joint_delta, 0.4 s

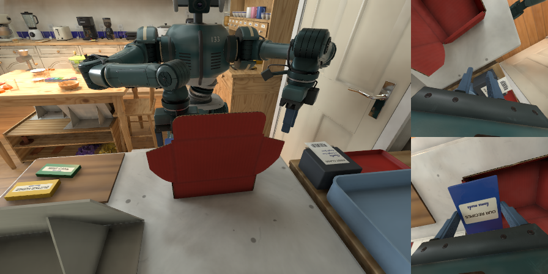R joints 85 24 -80 81 -96 97 -125, 524 -100 117, 0 0 -100, -1 100 0, 89. L joints 94 36 -81 79 -89 103 -90, 535 208 181, -2 1 -100, -72 69 2, 30. Torso joints 382. Base. Camera 981 -83 448, -83 10 -54, 12 99 1

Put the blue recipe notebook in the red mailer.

R510336486361488485525493
